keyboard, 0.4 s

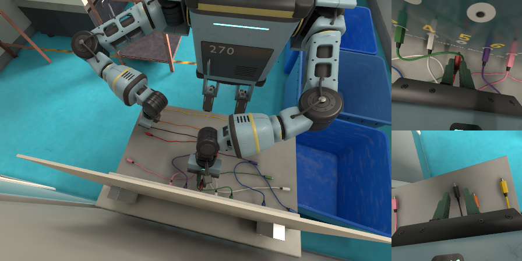R -258 714 394, -45 88 13, 26 -1 97, 30. L 0 693 114, -10 89 -45, -98 0 21, 13. Base. Camera 765, -3 90 44, 100 3 0

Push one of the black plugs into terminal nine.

R> a2 f25 s2 q1 L> a4 r1 s14 x13
